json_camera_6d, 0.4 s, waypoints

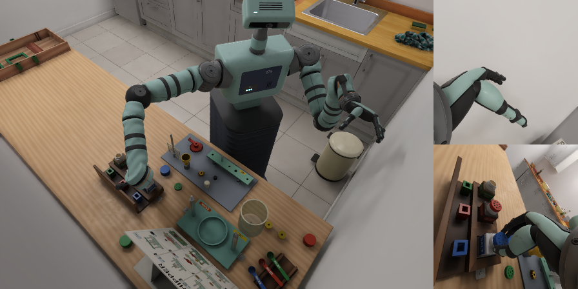R -284 136 1057, -2 62 79, -16 -78 61, 28, tips 13 19 104, 18 59 105, 3 59 106. L 409 -35 753, -48 75 -45, -87 -32 38, 81, tips 13 10 103, 18 -89 104, 3 -89 105. Base. Camera 1896, 2 -63 -78
{"right": {"position": [-0.284, 0.136, 1.057], "rotation": [-0.986, 0.117, -0.116, -0.164, -0.777, 0.608], "gripper": 0.028, "thumb": [0.013, 0.019, 0.104], "index": [0.018, 0.059, 0.105], "middle": [0.003, 0.059, 0.106]}, "left": {"position": [0.409, -0.035, 0.753], "rotation": [-0.141, -0.571, -0.809, -0.867, -0.323, 0.379], "gripper": 0.081, "thumb": [0.013, 0.010, 0.103], "index": [0.018, -0.089, 0.104], "middle": [0.003, -0.089, 0.105]}, "base": [0.000, 0.000, 0.000]}

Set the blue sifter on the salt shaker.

{"right": {"position": [-0.284, 0.137, 1.057], "rotation": [-0.986, 0.115, -0.121, -0.165, -0.768, 0.618], "gripper": 0.029, "thumb": [0.013, 0.017, 0.105], "index": [0.018, 0.061, 0.105], "middle": [0.003, 0.060, 0.105]}, "left": {"position": [0.410, -0.035, 0.754], "rotation": [-0.140, -0.572, -0.808, -0.867, -0.323, 0.379], "gripper": 0.081, "thumb": [0.013, 0.010, 0.103], "index": [0.018, -0.089, 0.104], "middle": [0.003, -0.089, 0.105]}, "base": [0.000, 0.000, 0.000]}
